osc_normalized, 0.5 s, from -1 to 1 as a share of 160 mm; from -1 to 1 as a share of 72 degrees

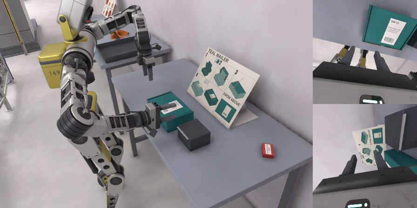R 425 -267 195, 94 31 -10, -10 -4 -99, 50. L 349 35 225, 0 0 -100, 32 -95 0, 58. Base. Camera 294 -1122 830, 6 82 -56, 99 -13 -8

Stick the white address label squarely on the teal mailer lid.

[0.000, 0.000, 0.000, 0.000, 0.000, 0.000, 0.08, -0.002, 0.008, 0.010, -0.004, -0.002, -0.001, -0.10, 0.000, 0.000, 0.000]
